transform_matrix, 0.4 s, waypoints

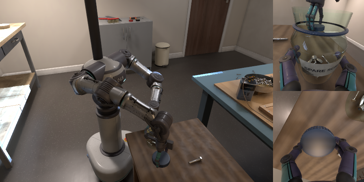R 466 -263 722, 5 0 -100, -3 100 0, 60, tips 0 -37 96, 8 34 96, -8 34 97. L 392 -154 698, 46 -87 -18, -88 -47 0, 71, tips 0 40 96, 8 -42 97, -8 -42 97. Camera 605 -685 1293, -42 74 -53, 87 49 -2
right matrix: -0.998 -0.030 0.047 0.466 -0.030 1.000 0.000 -0.263 -0.047 -0.002 -0.999 0.722; gripper: 0.060; thumb: 0.000 -0.037 0.096; index: 0.008 0.034 0.096; middle: -0.008 0.034 0.097
left matrix: 0.078 -0.883 0.463 0.392 -0.157 -0.469 -0.869 -0.154 0.985 -0.005 -0.175 0.698; gripper: 0.071; thumb: 0.000 0.040 0.096; index: 0.008 -0.042 0.097; middle: -0.008 -0.042 0.097

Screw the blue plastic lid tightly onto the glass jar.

right matrix: -0.875 -0.482 0.038 0.444 -0.481 0.876 0.027 -0.231 -0.047 0.006 -0.999 0.781; gripper: 0.045; thumb: 0.000 0.005 0.083; index: 0.008 0.000 0.088; middle: -0.008 0.000 0.088
left matrix: 0.079 -0.883 0.463 0.392 -0.156 -0.469 -0.869 -0.153 0.985 -0.004 -0.175 0.698; gripper: 0.056; thumb: 0.000 -0.001 0.088; index: 0.008 -0.005 0.093; middle: -0.008 -0.004 0.093
